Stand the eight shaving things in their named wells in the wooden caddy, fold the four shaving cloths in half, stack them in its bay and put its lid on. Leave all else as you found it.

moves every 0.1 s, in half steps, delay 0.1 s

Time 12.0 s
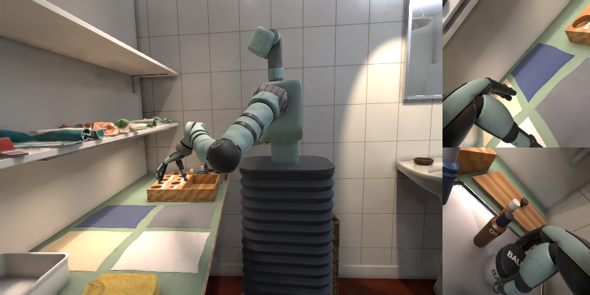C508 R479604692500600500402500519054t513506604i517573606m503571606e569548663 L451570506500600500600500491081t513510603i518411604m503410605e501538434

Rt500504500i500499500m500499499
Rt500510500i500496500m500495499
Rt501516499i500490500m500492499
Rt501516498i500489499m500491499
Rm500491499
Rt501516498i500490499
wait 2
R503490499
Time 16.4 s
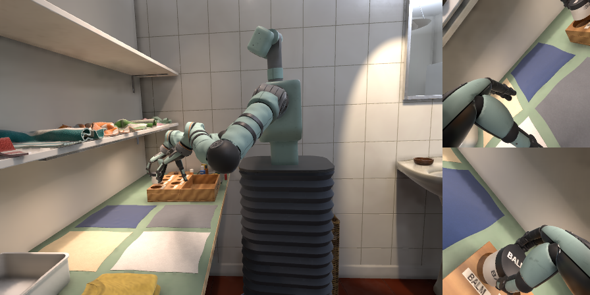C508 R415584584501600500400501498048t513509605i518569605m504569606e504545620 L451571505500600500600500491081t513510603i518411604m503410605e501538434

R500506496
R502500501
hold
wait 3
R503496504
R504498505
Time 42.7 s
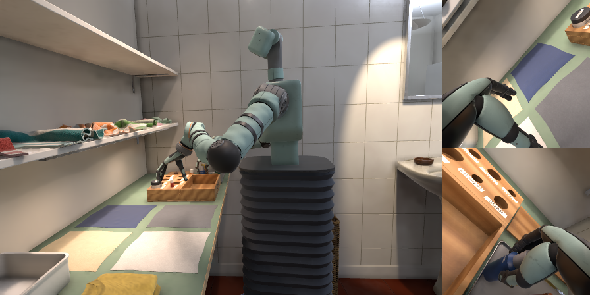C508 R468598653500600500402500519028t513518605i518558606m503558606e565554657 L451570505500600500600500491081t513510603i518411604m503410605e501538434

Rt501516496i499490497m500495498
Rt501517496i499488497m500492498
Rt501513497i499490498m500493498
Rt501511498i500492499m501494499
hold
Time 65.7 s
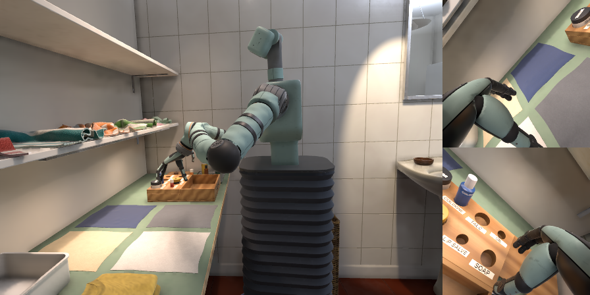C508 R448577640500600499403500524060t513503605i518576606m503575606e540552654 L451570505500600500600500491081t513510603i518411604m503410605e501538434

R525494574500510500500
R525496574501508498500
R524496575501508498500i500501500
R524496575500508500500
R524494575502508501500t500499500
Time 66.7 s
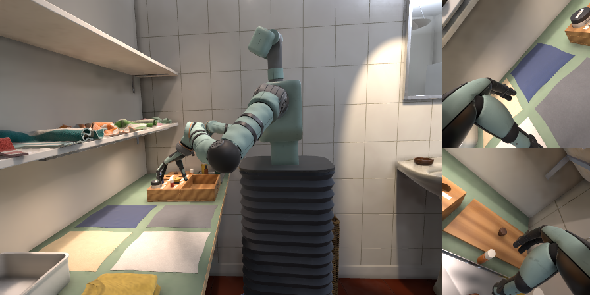C508 R462575685500600499408500540062t512502605i518577606m503577606e556541667 L451570505500600500600500491081t513510603i518411604m503410605e501538434

R520498575m500501500
R518498574501502498500
R518500574i500501500
R515506568
R512514557
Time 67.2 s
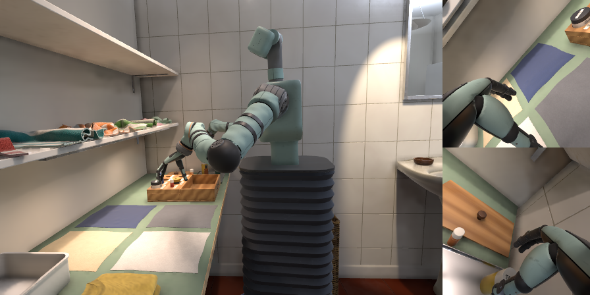C508 R466576704500600499409501542064t512501605i517578606m503578606e556537669 L451570506500600500600500491081t513510603i518411604m503410605e501538434

R508524534
R503530511
R503524499
R502512497
hold
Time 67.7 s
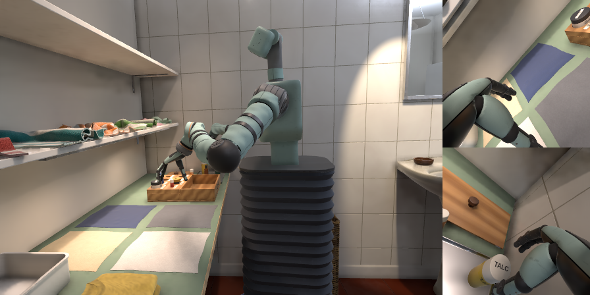C508 R468583713500600500409500542065t512501605i517578606m503578606e553538668 L451570506500600500600500491081t513510603i518411604m503410605e501538434

R501498498
hold
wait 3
R502496497
R501496494
hold
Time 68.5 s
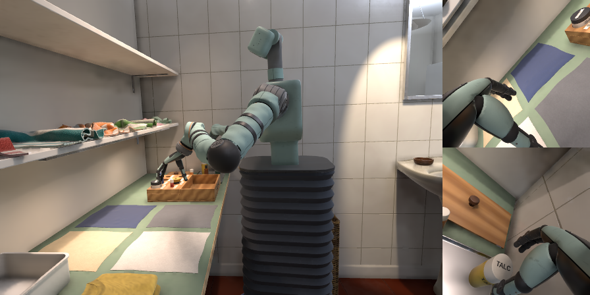C508 R468584712500600500409500542065t512501605i517578606m503578606e553539668 L451570506500600500600500491081t513510603i518411604m503410605e501538434

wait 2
R501498498
R501502498
R501508498t500503500i500499500m500499499
R501514498t500501500
R503518499t500502500m500499500
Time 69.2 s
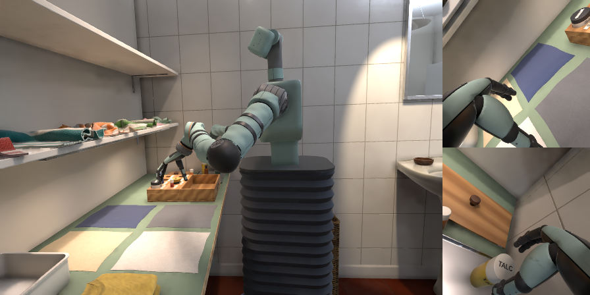C508 R467586712500600500409500542063t512502605i517578606m503577605e552540667 L451570506500600500600500491081t513510603i518411604m503410605e501538434

R504520497t500508500i500495500m500497500
R502520497t501500500i500501500m500499500
R501518498t500505500i500498500m500497500
R501512498t500497500i500501500m500501500
R501508498
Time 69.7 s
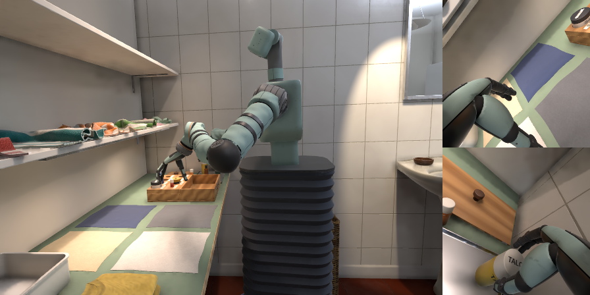C508 R468592712500600500409500542058t513505605i517576606m503575605e551541666 L451570506500600500600500491081t513510603i518411604m503410605e501538434

R501504498m500501500
R503502499
hold
hold
R501496498
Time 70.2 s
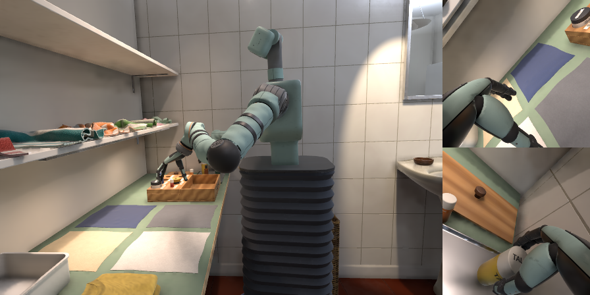C508 R468594712500600500409500542060t513504605i517576606m503576605e551542665 L451570506500600500600500491081t513510603i518411604m503410605e501538434

hold
Rt500501500i500499500m500497500
Rt500507500i500494500m500492500
Rt500510500i500490500m500488500
Rt500510500i500490500m500488500
Rt500510500i500490500m500495500
Rt500504500i500495500m500495500
Rt500498500i500499500m500499500
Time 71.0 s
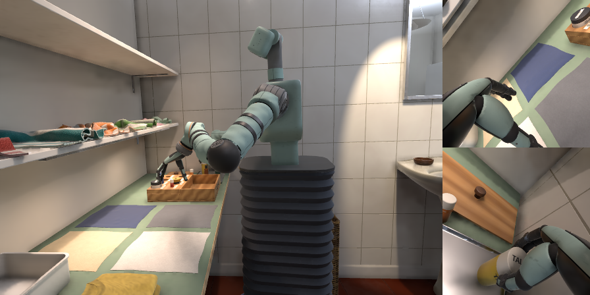C508 R467594712500600500409500542039t513513605i517565606m503564605e551542665 L451570506500600500600500491081t513510603i518411604m503410605e501538434

Rt500505499i500496499m500496499
Rt501513497i500492498m500495498
Rt501518496i500489497m500494498
Ri500490498
Rt501518497i500488498m501492499
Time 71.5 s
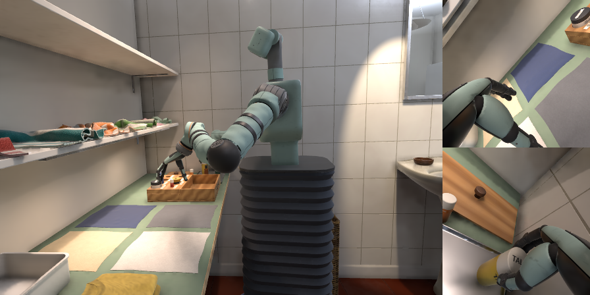C508 R468594712500600500409500542037t513514604i517562605m503563605e551542665 L451570506500600500600500491081t513510603i518411604m503410605e501538434

Rt501515498i500490499m501493499
Rt500512498i500492499
Rm500494499
R501494498
R502486497
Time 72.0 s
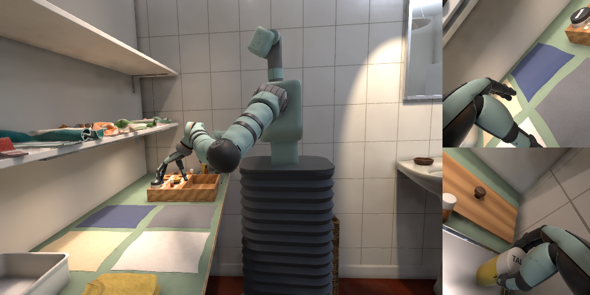C508 R467594712500600500409500542037t513513604i518562606m504563606e551542665 L451570506500600500600500491081t513510603i518411604m503410605e501538434

R502476497
R502458497
R500438496
R499426493t501515497i499492498m500494498e508482511
R498420487t502517497i499490498m500493498
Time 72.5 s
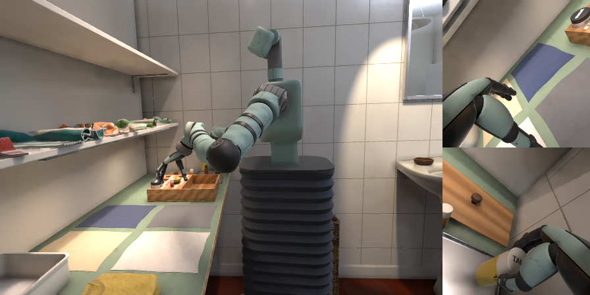C508 R467585712500600500409500542037t513513604i518562606m503563606e553539668 L451570506500600500600500491081t513510603i518411604m503410605e501538434

R485430469500498500500t502519496i499489497
R473446450499494502500m500492498
R467468436499494502500
R464486429500494500500
R461492426500492500500
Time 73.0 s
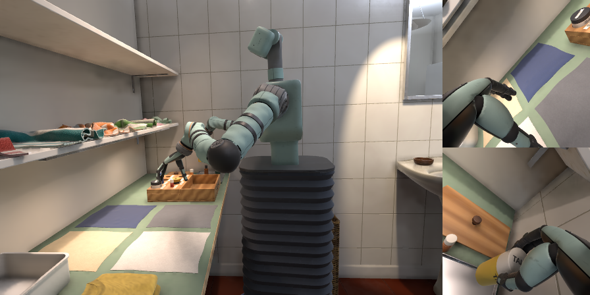C508 R462570702500600500408500539036t513513604i518562605m503562606e552536669 L451570506500600500600500491081t513510603i518411604m503410605e501538434

R461494426498492499500
R461496426498492499500
R461498426499492502500
R463498427499492502500
R463496427500490500500
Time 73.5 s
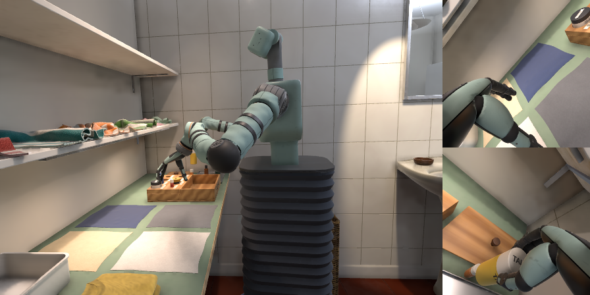C508 R450570679500600500405500532036t514513604i518562605m503562606e543540665 L451570506500600500600500491081t513510603i518411604m503410605e501538434

R461496426500490500500
R461498426499492502500t500519496i500490498
R463498427500492500500
R463498427500492500500
R462498428499492502500
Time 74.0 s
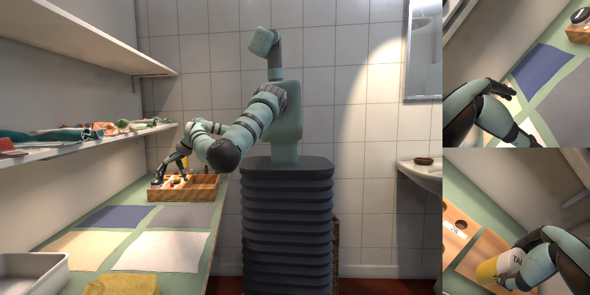C508 R440570661500600500403500525036t513514604i518562605m503562606e534542660 L451570505500600500600500491081t513510603i518411604m503410605e501538434

R462496428499492502500
R461496426500492500500
R461498426500492500500
R463498427500492500500
R464498429499492502500
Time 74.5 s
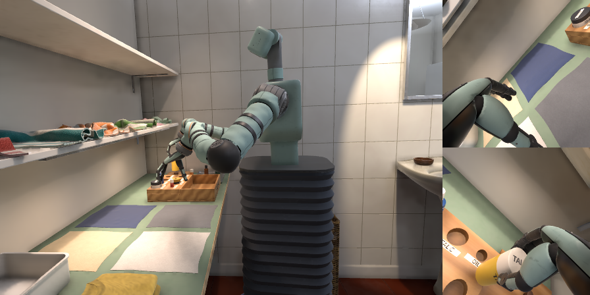C508 R428571640500600500402500517036t513514604i518562605m503562606e522543650 L451570505500600500600500491081t513510603i518411604m503410605e501538434

R466502433499494502500
R471508440500496500500
R479510452
R486510463499498502500
R493508476
